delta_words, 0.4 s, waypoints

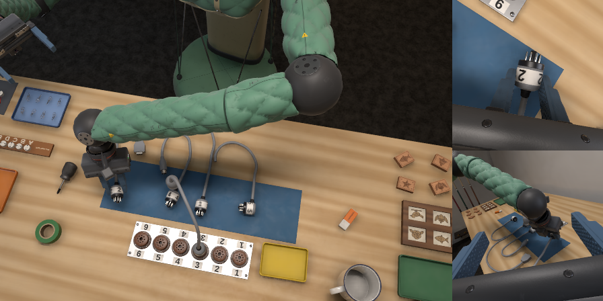R -463 780 546, 73 7 -68, -68 0 -74, 110. L -295 1014 307, 7 90 -43, -99 0 -16, 30. Camera 1863, 0 93 38, 100 0 0

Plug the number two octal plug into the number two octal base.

R away 1 tipaway 0 L left 1 up 42 tipaway 0 close 30
